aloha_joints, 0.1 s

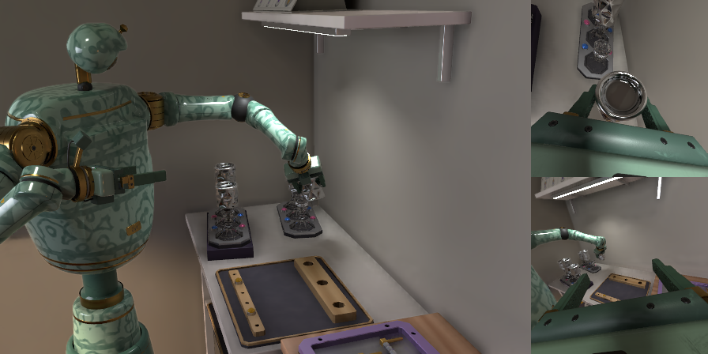R joints 9 55 16 124 -76 68 -66, 393 -239 459, 39 92 -8, 92 -38 12, 110. L joints 88 57 -103 92 97 -123 15, 472 486 218, -1 66 -75, 91 31 26, 71. Torso joints 447. Base. Camera 1095 -1107 784, -42 86 -30, 90 43 -3
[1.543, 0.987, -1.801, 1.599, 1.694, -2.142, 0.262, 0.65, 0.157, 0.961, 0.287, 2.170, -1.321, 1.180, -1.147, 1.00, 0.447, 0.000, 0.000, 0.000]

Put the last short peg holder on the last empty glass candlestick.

[1.545, 1.025, -1.805, 1.599, 1.651, -2.171, 0.084, 0.56, 0.156, 0.960, 0.288, 2.171, -1.321, 1.180, -1.147, 1.00, 0.447, 0.000, 0.000, 0.000]
